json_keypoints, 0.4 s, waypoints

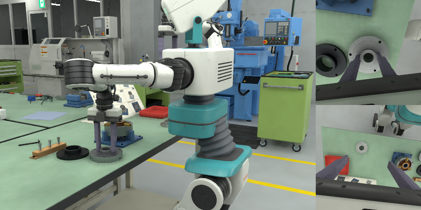R 326 -259 1173, 0 0 -100, 0 100 0, 128. L 334 251 837, 0 0 -100, -96 -27 0, 52. Base. Camera -457 1191 1256, 49 -85 -20, -86 -50 0
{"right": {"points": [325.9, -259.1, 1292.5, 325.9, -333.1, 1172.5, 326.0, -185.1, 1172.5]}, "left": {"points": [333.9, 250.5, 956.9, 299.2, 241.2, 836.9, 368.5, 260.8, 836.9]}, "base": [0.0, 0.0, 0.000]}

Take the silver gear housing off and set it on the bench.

{"right": {"points": [325.2, -259.6, 1292.2, 325.2, -333.6, 1172.1, 325.3, -185.6, 1172.2]}, "left": {"points": [333.4, 250.0, 955.1, 291.5, 238.9, 835.1, 375.5, 261.9, 835.2]}, "base": [-0.1, 0.0, 0.000]}
